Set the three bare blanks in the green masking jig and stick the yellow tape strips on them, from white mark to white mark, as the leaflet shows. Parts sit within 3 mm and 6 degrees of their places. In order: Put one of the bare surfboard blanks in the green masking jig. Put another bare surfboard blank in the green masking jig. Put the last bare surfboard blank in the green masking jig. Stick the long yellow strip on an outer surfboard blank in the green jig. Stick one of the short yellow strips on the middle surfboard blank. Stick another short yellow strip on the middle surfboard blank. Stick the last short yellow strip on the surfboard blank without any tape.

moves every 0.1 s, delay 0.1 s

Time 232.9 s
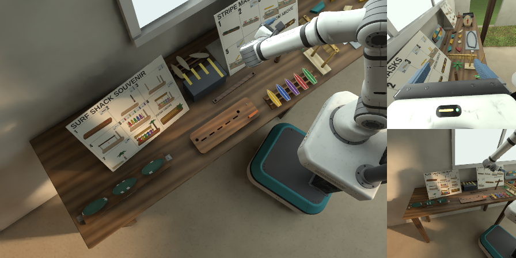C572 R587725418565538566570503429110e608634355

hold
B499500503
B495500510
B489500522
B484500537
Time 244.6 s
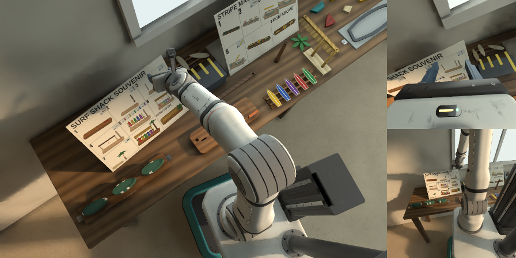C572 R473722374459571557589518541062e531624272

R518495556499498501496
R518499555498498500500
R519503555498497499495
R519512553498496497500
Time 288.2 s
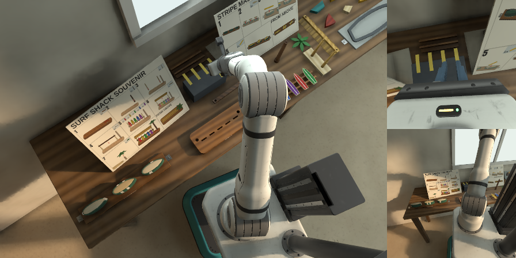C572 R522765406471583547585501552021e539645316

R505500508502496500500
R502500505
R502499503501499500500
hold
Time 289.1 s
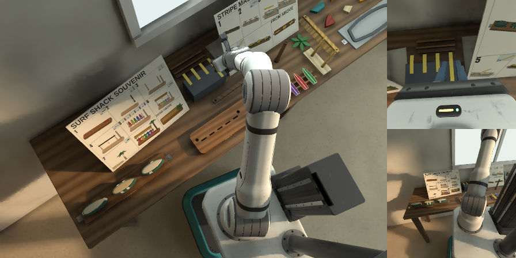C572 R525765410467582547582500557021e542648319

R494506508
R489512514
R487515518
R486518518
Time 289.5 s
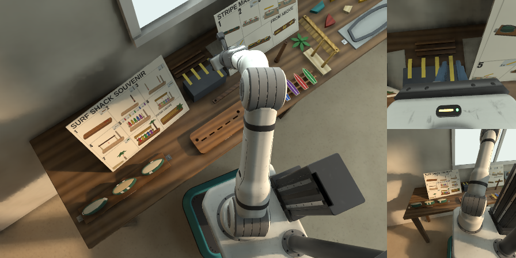C572 R522769413467582547582500557021e541650322

R488517516
R492514509
R496510504
R499507500
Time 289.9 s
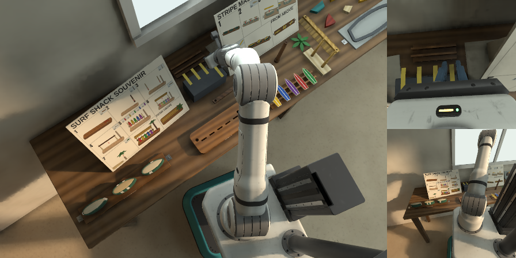C572 R517775419468582547582500557021e538657328

R500504500
hold
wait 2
R500500500500500500488
hold
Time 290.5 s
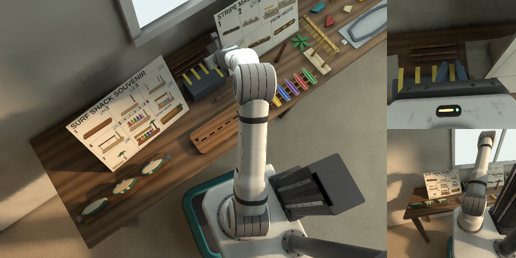C572 R517777419468582547582500557021e538658330

hold
hold
hold
hold
R501493499
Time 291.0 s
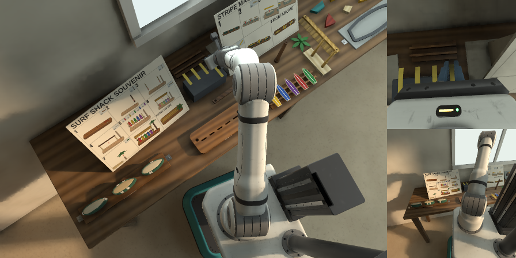C572 R517777419467582547582500557012e538658330

R502486498
R503474495
R503466495
R502458495
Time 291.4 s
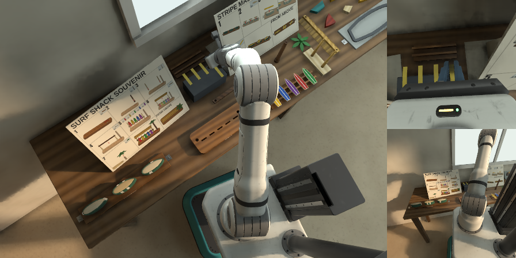C572 R518772417468582547582500557012e539655327

R500460490500499500500
R489467478499495500500
R476475467499490499500
R466482458500487499500
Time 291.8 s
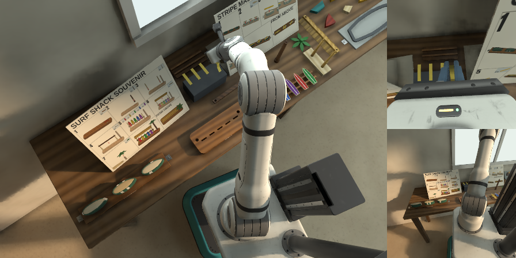C572 R517756413466582546581500559012e539645317

R462486454500485499500
R461491452500485499500
R461494452500484499500
R461497452499484499500
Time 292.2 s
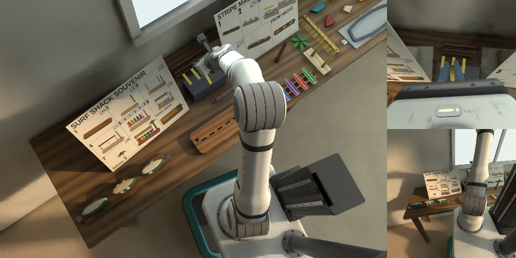C572 R503750395459582539568498573012e535637305

R462499452499485499500
R462502452499485499500
R462503451499484500500
R462504451499484500500
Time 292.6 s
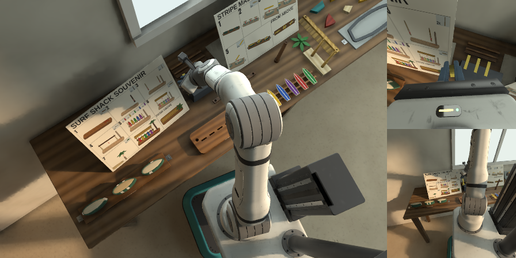C572 R487750376454583530551498586012e530633296

R463504451499484500500
R463504451499484500500
R463503451499484500500
R464503450499484500500
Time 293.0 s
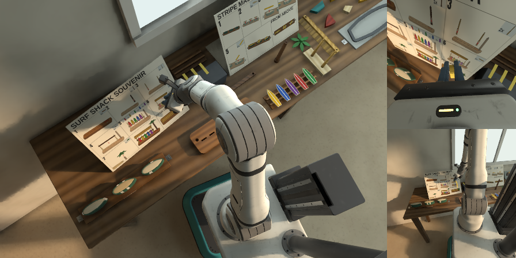C572 R472751356449584518530498595012e525630290

R464503450499484500500
R464504450499484500500
R464504450499484500500
R464504450499483501500
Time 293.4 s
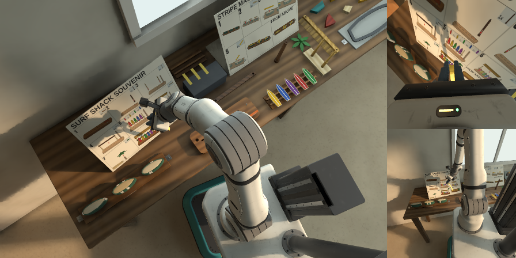C572 R457753335447584506509499600012e520629284

R465504450499483501500
R466505450499484501500
R465505450500484501500
R465505449499483501500
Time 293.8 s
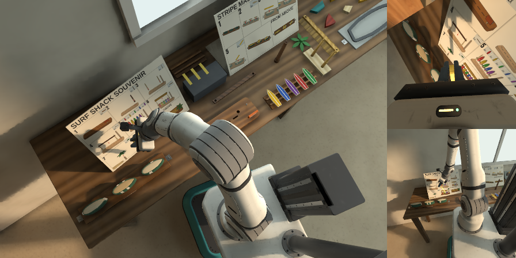C572 R443755315447584493486500599012e513630280

R466504450499483501500
R466505450499483501500
R467504451499483502500
R470505455499485502500
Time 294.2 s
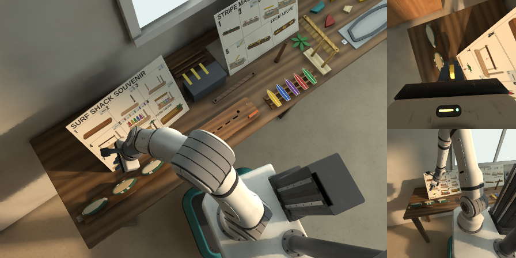C572 R429757294449584480463500593012e504632276

R475504462499487502500
R482503473499491501500
R488501483499494501500
R493501491499497501500
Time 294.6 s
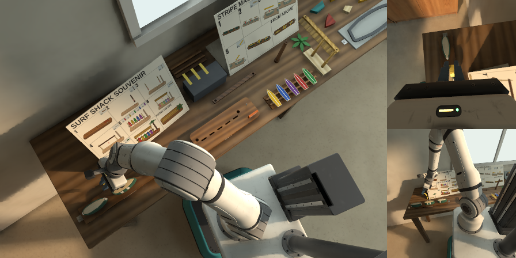C572 R419759278452583470446500584012e497635272

R496500495499498501500
hold
R500500499
hold
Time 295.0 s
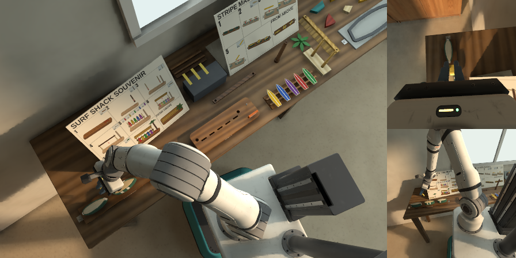C572 R417759276453582468444500583012e495635272

R500500500
hold
hold
hold
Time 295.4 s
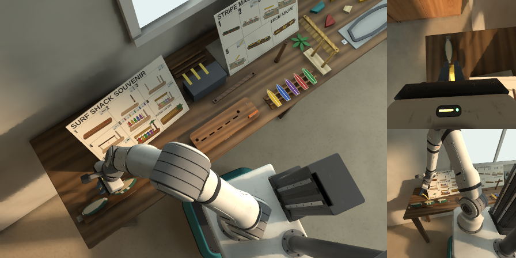C572 R417759276452582468444500583012e495635272

R495500495
R490501490
R483502482
R479502478
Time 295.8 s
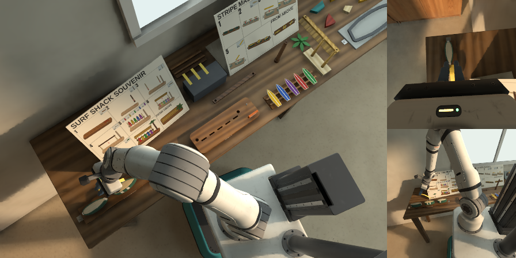C572 R415759274452582468444500583012e494636271

R481501480
R486501486
R492500493
R496500496
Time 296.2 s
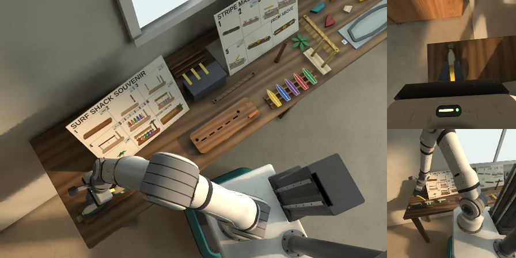C572 R408760266453582468444500583012e490638268

hold
hold
R500500500
hold
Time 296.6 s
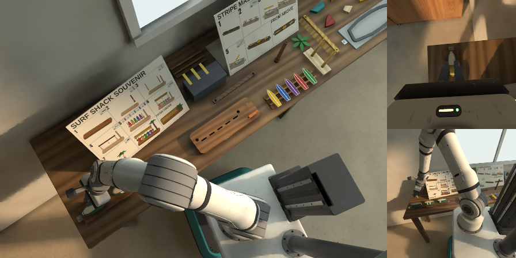C572 R407760265452582468444500583012e489638267

hold
hold
hold
hold
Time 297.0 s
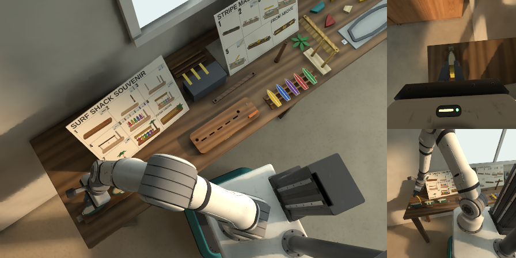C572 R406760265452582468444500583012e489638267

R500501500
R500502500
R499505500
R499508500
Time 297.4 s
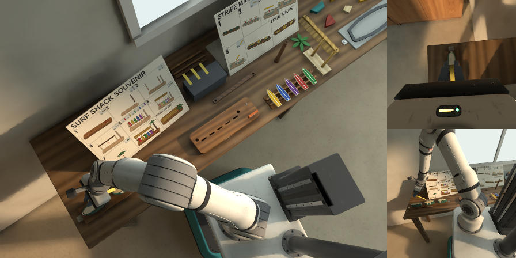C572 R406760265452582468444500583012e489638267

R498512499
R496513497
R493513495
R490512493
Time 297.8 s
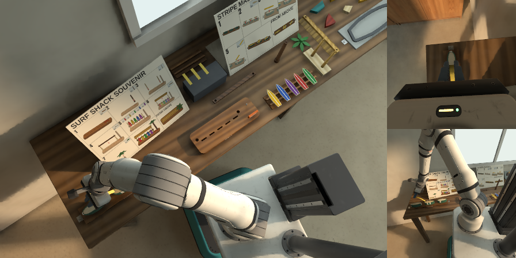C572 R406765265453582468444500583012e485640268

R486510490
R483510488
R481510487
R482510488
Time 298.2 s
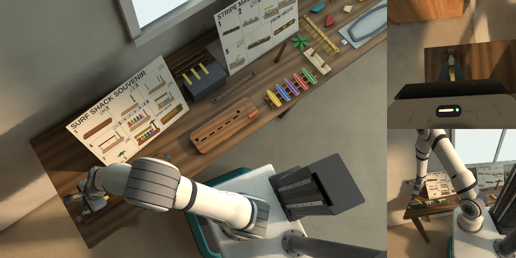C572 R400769261453582468444500583012e480644267

R485507490
R489505492
R493503495
R496502498
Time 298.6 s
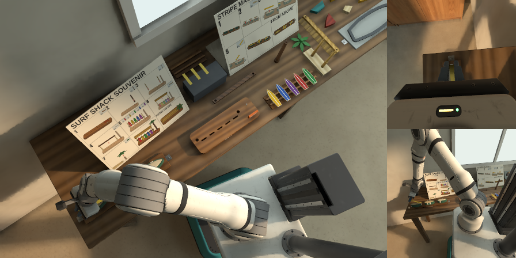C572 R394773257453582468444500583012e475648265

R498501499
hold
hold
hold
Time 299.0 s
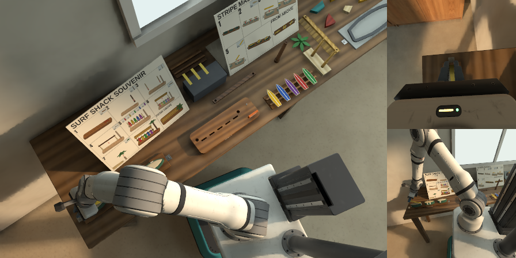C572 R393774256453582468444500583012e474649264

hold
R499502498
R498505496
R497510495
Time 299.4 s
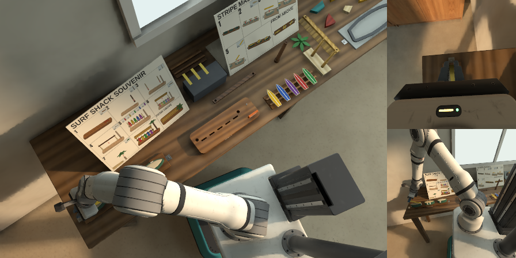C572 R393774255452582468444500583012e473649264

R496513497
R496515498
R497515498
R498513499
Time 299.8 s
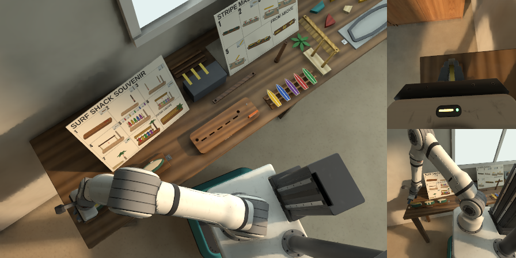C572 R391779254453582468444500583012e470653264

R499510500
R500506500
R500504500
hold
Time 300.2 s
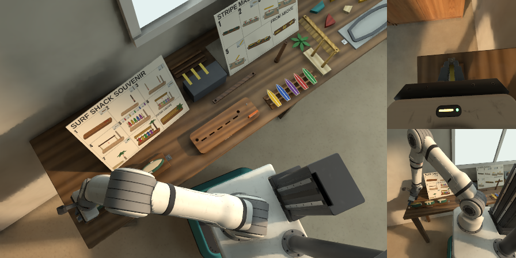C572 R391783254453582468444500583012e467656264

hold
hold
hold
R500500500500499500506
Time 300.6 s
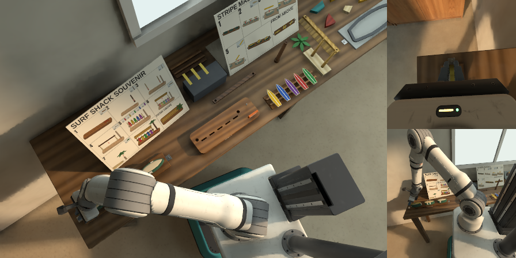C572 R391784254453582468444500583012e467656264

hold
R500500500500500500500
hold
hold
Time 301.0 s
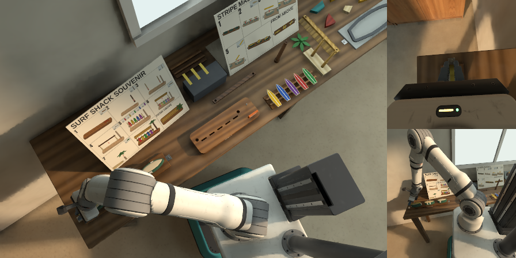C572 R391784254453582467443500582012e467656264

hold
hold
hold
hold
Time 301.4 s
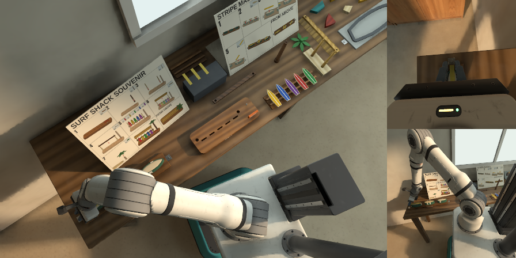C572 R391784254453582467443500582018e467656264

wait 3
R501494500
R502489501500500500493
R505489503
R509495506500500500482
